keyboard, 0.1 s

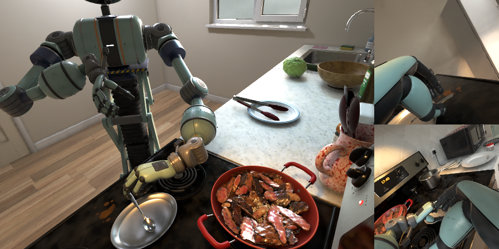R -228 291 637, 81 51 -27, -32 0 -95, 79, tips 15 0 125, 21 94 126, 4 94 125, -12 94 122. L -182 484 426, -58 79 -22, 67 61 43, 16, tips 15 -31 124, 24 -62 125, 6 -63 125, -10 -40 66. Camera 518, -3 52 85, 100 6 0

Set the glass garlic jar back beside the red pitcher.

L> d3 r6 w2 x1
